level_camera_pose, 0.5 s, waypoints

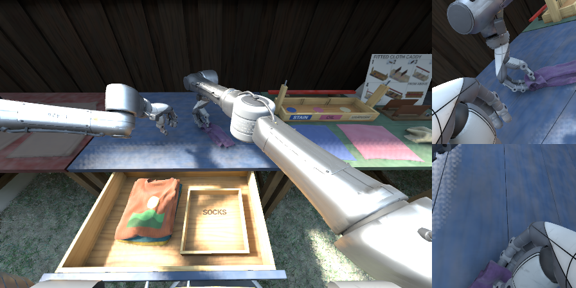R -56 478 612, 35 89 -28, -77 45 46, 15, tips 17 38 132, 24 69 134, 7 69 134, -12 69 131. L -198 394 485, 4 99 10, -36 10 -93, 35, tips 14 -25 135, 25 -76 136, 6 -76 135, -12 -77 132. Base. Head 0 45. Camera 1302, 0 71 70, 100 0 0
R486620403535589472423545546015t500500500i500500500m500500500r500500500 L450598371504599510464510407035t500500500i500500500m500500500r500500500 B500500500 E500500

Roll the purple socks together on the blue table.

R487619402535589472423545546005t500505499i500496500m500496500r500495500 E499500
